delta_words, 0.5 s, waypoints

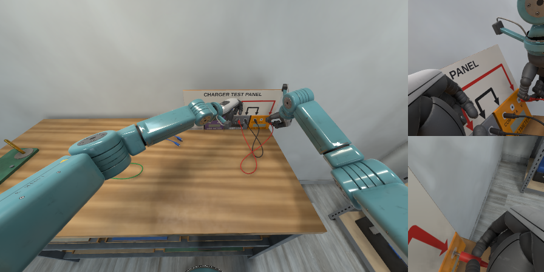R 320 414 534, -45 72 52, 85 53 0, 0, tips 18 35 106, 19 55 108, 7 45 63. L 152 343 486, 56 80 22, -45 52 -73, 5, tips 18 -33 107, 18 -62 108, 6 -43 74. Base. Head 0 43. Camera 473, 0 68 73, 100 0 0

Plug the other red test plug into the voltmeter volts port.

R right 1 away 3 tipaway 0t504526482i506476480m500500500 L right 0 open 1t500500500i500500500m500500500
